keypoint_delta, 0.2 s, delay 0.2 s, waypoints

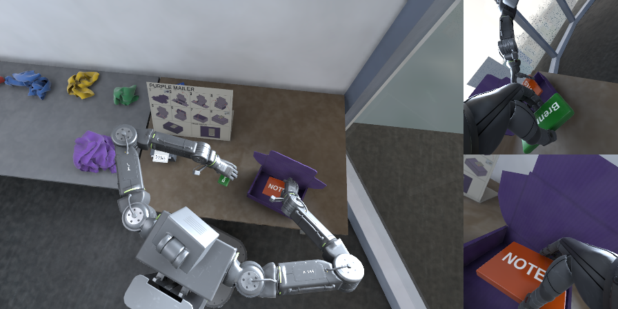R 231 1255 296, -16 98 8, 37 -1 93, 81, tips 12 -12 102, 18 85 106, 4 86 105, -10 85 102, -23 90 84. L -30 1192 349, 11 99 7, -88 7 47, 43, tips 13 -9 105, 18 -65 105, 3 -65 105, -11 -64 102, -23 -62 92. Base. Camera 1374, -1 94 35, 100 1 0

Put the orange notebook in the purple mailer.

R500555499509499526489499477t501522504i500489501m499487500r500496501l500499501 L500500500512498493487501506t501489499i500505499m499503499r500503499l500500500 B500500500
